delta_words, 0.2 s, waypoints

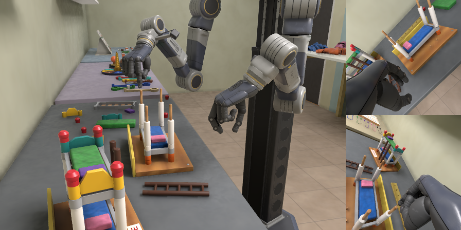R -111 214 966, -2 97 -22, -43 -21 -88, 0, tips 21 45 80, 17 48 125, 6 43 75, -10 40 66, -22 39 60. L 147 294 769, 0 100 0, 100 0 -1, 25, tips 15 -27 124, 23 -67 126, 7 -67 125, -10 -40 66, -21 -39 59. Base. Camera 426, 0 32 95, 100 1 0

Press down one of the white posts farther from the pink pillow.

R down 1t500499501i500500500m500500500r500500501l501500500 L right 0 open 1t500501500i501499500r500500500l500500500
